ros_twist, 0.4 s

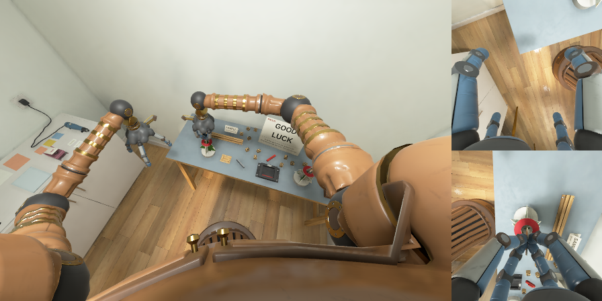R 698 0 189, 3 0 -100, 40 -92 1, 1, tips 0 -10 178, 12 2 178, 2 11 178, -10 -2 177. L 661 323 214, 0 0 -100, 0 -100 0, 195, tips 0 110 179, 110 0 179, 0 -110 179, -110 0 179. Camera 107 -11 937, 52 -10 -84, -19 -98 0

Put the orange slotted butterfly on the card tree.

right_twist: {linear: {x: 0.001, y: 0.001, z: -0.005}, angular: {x: 0.00, y: 0.00, z: 0.00}}
right_gripper: {position: 0.000}
right_thumb: {thumb_x: 0.000, thumb_y: -0.007, thumb_z: 0.005}
right_index: {index_x: 0.007, index_y: 0.005, index_z: 0.005}
right_middle: {middle_x: 0.012, middle_y: 0.010, middle_z: 0.005}
right_ring: {ring_x: -0.005, ring_y: -0.008, ring_z: 0.002}
left_twist: {linear: {x: 0.000, y: 0.000, z: 0.000}, angular: {x: 0.00, y: 0.00, z: 0.00}}
left_gripper: {position: 0.195}
left_thumb: {thumb_x: 0.000, thumb_y: 0.000, thumb_z: 0.000}
left_index: {index_x: 0.000, index_y: 0.000, index_z: 0.000}
left_middle: {middle_x: 0.000, middle_y: 0.000, middle_z: 0.000}
left_ring: {ring_x: 0.000, ring_y: 0.000, ring_z: 0.000}
